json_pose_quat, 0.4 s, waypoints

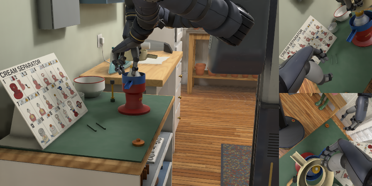R 445 -131 278, 5 -26 -96, -17 95 -27, 0, tips 15 40 124, 25 52 125, 6 54 124, -10 43 56, -22 41 51. L 432 108 248, 0 0 -100, -89 45 0, 39, tips 15 -19 124, 23 -74 125, 6 -74 125, -10 -41 66, -21 -40 59. Base. Camera 156 1319 517, 18 -95 -27, -98 -19 0
{"right": {"position": [0.445, -0.131, 0.278], "rotation": [0.013, -0.087, 0.987, -0.135], "gripper": 0.000, "thumb": [0.015, 0.040, 0.124], "index": [0.025, 0.052, 0.125], "middle": [0.006, 0.054, 0.124], "ring": [-0.010, 0.043, 0.056], "little": [-0.022, 0.041, 0.051]}, "left": {"position": [0.432, 0.108, 0.248], "rotation": [0.000, -0.523, 0.852, 0.002], "gripper": 0.039, "thumb": [0.015, -0.019, 0.124], "index": [0.023, -0.074, 0.125], "middle": [0.006, -0.074, 0.125], "ring": [-0.010, -0.041, 0.066], "little": [-0.021, -0.040, 0.059]}, "base": [0.000, 0.000, 0.000]}

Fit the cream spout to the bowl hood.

{"right": {"position": [0.446, -0.112, 0.242], "rotation": [0.025, -0.153, 0.979, -0.132], "thumb": [0.017, 0.058, 0.117], "index": [0.022, 0.044, 0.123], "middle": [0.006, 0.047, 0.122], "ring": [-0.010, 0.042, 0.056], "little": [-0.021, 0.041, 0.051]}, "left": {"position": [0.431, 0.108, 0.248], "gripper": 0.040, "thumb": [0.016, -0.020, 0.124]}}
